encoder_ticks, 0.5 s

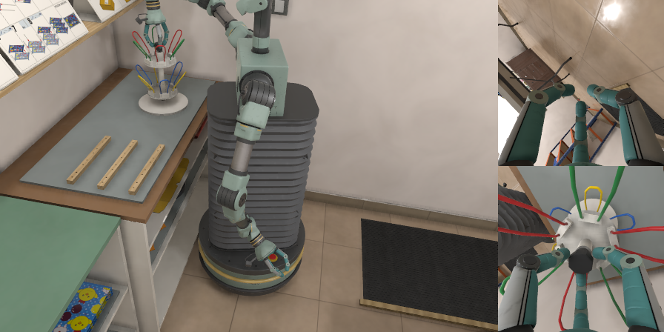R joints 128 57 -109 93 -104 127 -117, 443 -344 1074, -9 14 -99, 31 -94 -16, 41, tips 0 -28 147, 25 14 147, -24 14 146. L joints 19 27 -130 63 -136 74 10, -88 396 394, -62 54 -57, 38 -43 -82, 24, tips 0 20 146, 17 -10 147, -17 -10 146. Torso joints 284. Base. Camera 198 1503 1781, -8 -80 -60, -100 7 5
3508,2691,803,3102,860,3491,719,41,0,-28,147,25,14,147,-24,14,146,2259,2352,574,2760,506,2885,2162,24,0,20,146,17,-10,147,-17,-10,146,284,0,0,2048

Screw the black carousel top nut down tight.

3544,2681,785,3179,805,3468,618,50,0,-33,147,28,16,147,-28,17,146,2259,2352,574,2760,506,2885,2162,24,0,20,146,17,-10,147,-17,-10,146,284,0,0,2048
